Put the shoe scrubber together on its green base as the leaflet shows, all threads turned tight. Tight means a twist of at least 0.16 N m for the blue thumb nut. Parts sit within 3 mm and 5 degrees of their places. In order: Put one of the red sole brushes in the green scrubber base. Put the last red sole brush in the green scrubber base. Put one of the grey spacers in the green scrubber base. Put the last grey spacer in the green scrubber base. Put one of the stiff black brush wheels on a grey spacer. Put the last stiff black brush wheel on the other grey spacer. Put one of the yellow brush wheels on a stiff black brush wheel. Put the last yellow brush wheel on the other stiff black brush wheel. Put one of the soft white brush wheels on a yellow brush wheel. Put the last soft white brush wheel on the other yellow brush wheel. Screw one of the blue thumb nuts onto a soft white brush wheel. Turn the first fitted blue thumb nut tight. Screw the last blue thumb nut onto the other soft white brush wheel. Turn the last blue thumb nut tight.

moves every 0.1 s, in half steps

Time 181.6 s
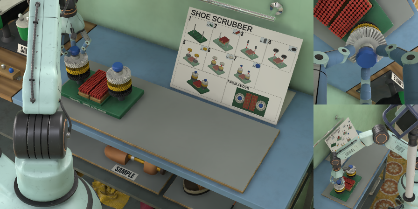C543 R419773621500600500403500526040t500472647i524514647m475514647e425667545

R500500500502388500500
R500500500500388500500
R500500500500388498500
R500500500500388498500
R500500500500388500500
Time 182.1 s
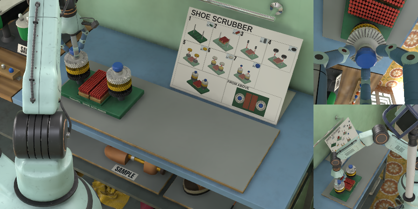C543 R419773621500600500439500421040t500472647i524514647m475514647e425667545

R500500500502396500500
R500500500502436500500
R500500500500478500500
hold
R500500500500500500500
Rt500506500i496497500m505498500
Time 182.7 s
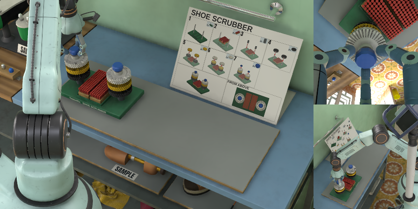C543 R419773621500600500474500403040t500472647i524514647m475514647e425667545

R500500500500502500500
Rt500506500i495497500m505497500
R500500500500504500500t500501500i495498500m500500499
R500500500500510500500t500506497i494497497m507495497
R500500500500530500500t500511495i488493494m513492494
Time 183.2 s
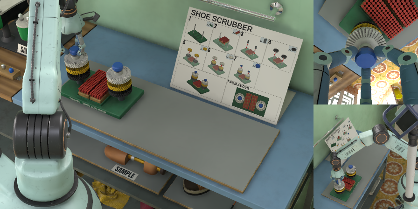C543 R419773621500600500470500405033t500476647i521512647m477514647e425667545

R500500500500552500500m514491494
R500500500500582500500
R500500500500606500500m512491495
R500500500498614502500t500510496i487494494m512491494
R500500500498616502500t500512495i486493493m514490493
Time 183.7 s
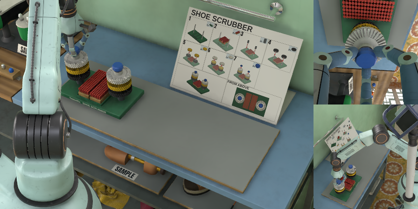C543 R419773621500600500411500455031t500477647i521511646m479513647e425667545

R500500502500618500500t500513494i484492492m515489492
R500500502500616500500i483491492m516488492
R500500500500616502500
R502500502500618502500i483492492
R502498502498618500500
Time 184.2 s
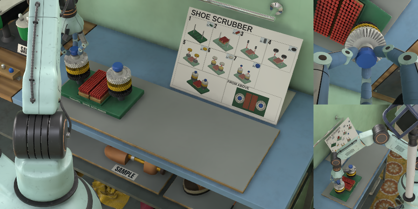C543 R419773621500600500421500561031t500478646i521511646m480513646e425667545

R502498502498618500500
R502500502500616500500
R502500500500616502500
R502498500500616502500
R502498502500618500500m514488493
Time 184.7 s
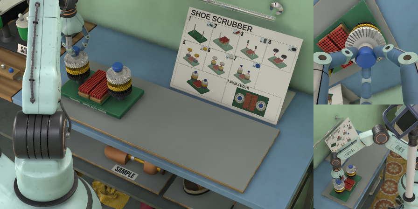C543 R419773621500600500509500600031t500477646i521511646m480513646e425667545

R502500500500618500500
R502500500500616502500
R502500500500616502500
R502500500498618500500
R502498500498618500500
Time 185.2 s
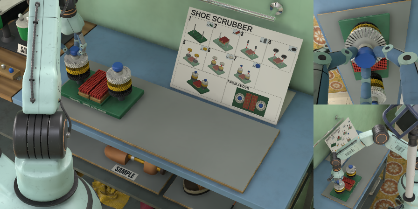C543 R419774622500600500597500525031t500477646i520511646m479512646e425667545

R502498500500616502500
R502500500500618502500
R502500500500618500500
R500498500500616500500
R500498500500610500500
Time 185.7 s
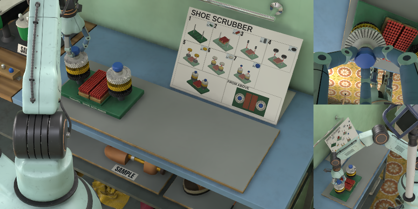C543 R419774622500600500565500424031t500477646i519511646m479512647e425667545

R500500500500568500500
hold
Rt500510497i490495495m510491495
hold
Rt500508497i492496496m508493496
Rt500503499i497498499m503498499
R500500500500498500500t500499500i501500500m500501500
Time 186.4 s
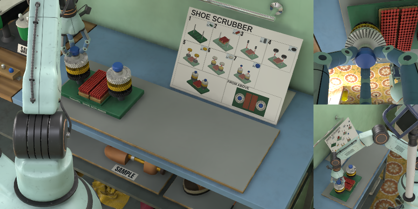C543 R419774622500600500539500408032t500477647i520512646m478512647e425667545

R500500500500494500500t500497500i502501500m498501500
R500500500500482500500t500496500i503502500m497502500
R500500500500444500500
R500500500500408500500m499501500
R500500500502392500500i502501500
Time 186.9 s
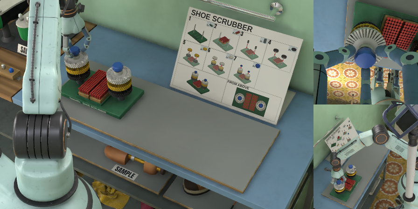C543 R419773622500600500573500432040t500472647i523514647m475514647e425667545

R500500500502388500500
R500500500500388498500t500499500
R500500500500388498500
R500500500500388500500
R500500500500390500500
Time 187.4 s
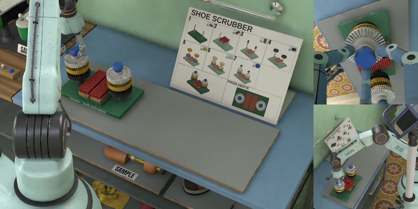C543 R419773622500600500595500531042t500471647i525514647m475515647e425667545

R500500500502390500500
R500500500502388500500
R500500500500386498500
R500500500500388498500
R500500500500388500500
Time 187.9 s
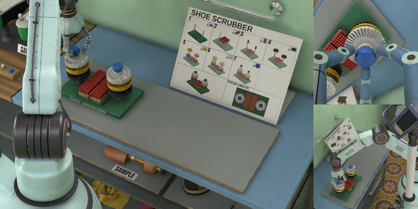C543 R419773622500600500518500598042t500471647i525514647m475515647e425667545

R500500500500390500500
R500500500500390498500
R500500500500388498500
R500500500500386500500
R500500500500386500500
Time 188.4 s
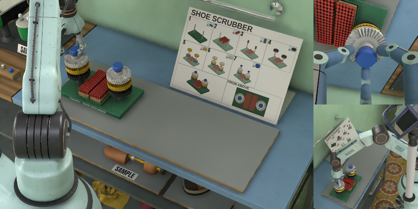C543 R419773622500600500423500563042t500471647i525514647m475515647e425667545

R500500500502390500500
R500500500502390500500
R500500500500388498500
R500500500500388498500
R500500500502386500500
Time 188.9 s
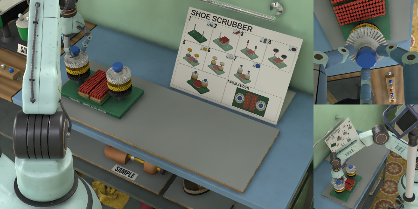C543 R419773622500600500404500474042t500471647i525514647m475515647e425667545

R500500500502388500500
R500500500500388498500
R500500500500396498500
R500500500500436500500
R500500500500478500500
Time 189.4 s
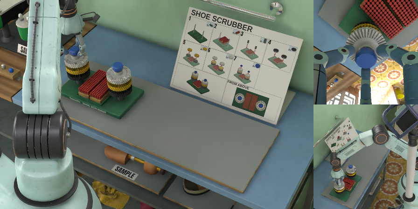C543 R419773622500600500472500404042t500471647i525514647m475515647e425667545

hold
R500500500
Rt500506500i496497500m505497500
hold
R500500500500502500500t500506500i496497500m505497500
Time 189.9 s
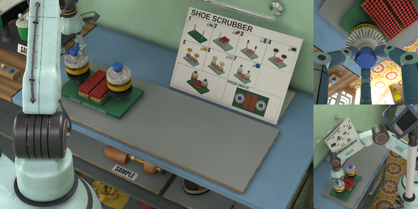C543 R419773622500600500474500404034t500476647i522513647m477513647e425667545

R500500500500506500500t500506500i498499500m501500500
R500500500500512500500t500504498i495498498m506497497
R500500500500528500500t500509496i489494495m512493494
R500500498500552500500t500513494i483491492m518488491
R500500500500582500500t500513494i483491492
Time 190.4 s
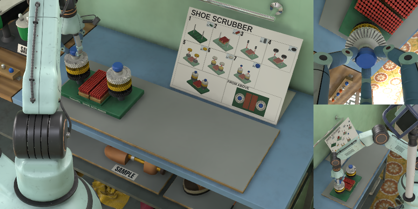C543 R419774621500600500445500417031t500478647i521512646m480513646e425667545

R500500500500606502500
R502498500500614502500m515489492
R502498500500616500500m515488492
R500500500498616500500
R500498500500620502500
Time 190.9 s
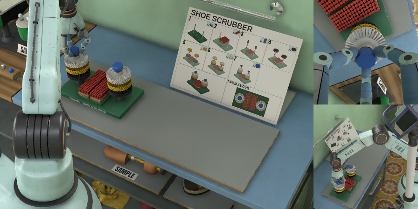C543 R419774621500600500400500510031t500478646i521512646m480513646e425667545

R500498502500620502500
R500500502500618500500
R502500502498618500500
R502498502500618502500
R502498502500616502500
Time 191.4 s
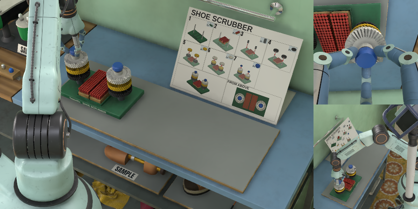C543 R419774621500600500466500594031t500477646i521511646m480513646e425667545

R502500500500616500500i482493492m514488492
R502500500500616500500
R502498500500616502500
R502498500500618502500
R502500500498618500500
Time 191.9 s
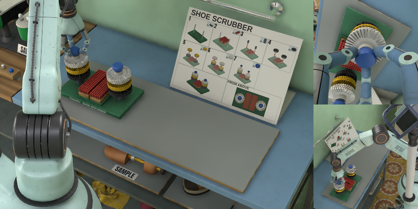C543 R419774621500600500569500572031t500477646i521511646m480512646e425667545

R502500500498618500500
R502498500500616502500
R502498500500618502500
R502500500500618500500
R502498500500618500500
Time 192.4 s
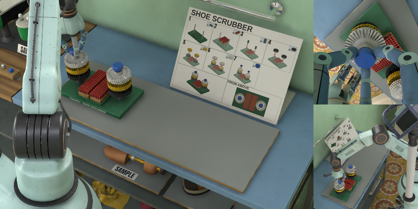C543 R419774622500600500595500469030t500477647i520511646m479512646e425667545

R500498500500618500500
R500500500500618500500
R500498500500608502500
R500498500500568502500t500514494i485492492
R500498500500522500500
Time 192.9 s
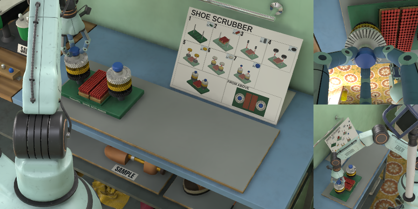C543 R419774621500600500540500408031t500477647i520512646m479512646e425667545

R500498500500504500500
hold
Rt500511496i489494495m511491495
R500498500500498500500t500504499i496498499m504497499
Rt500499500i501501500m499501500
R500500500500494500500t500497500i503502500m498502500
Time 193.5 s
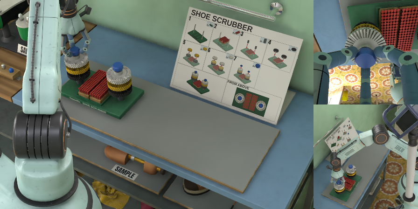C543 R419774621500600500539500408033t500476647i521512646m478512647e425667545

R500500500500482500500t500496500i503502500m497502500
R500500500500444498500
R500500500500406498500
R500500500500390500500t500499500i501500500
R500500500500384500500i501500500
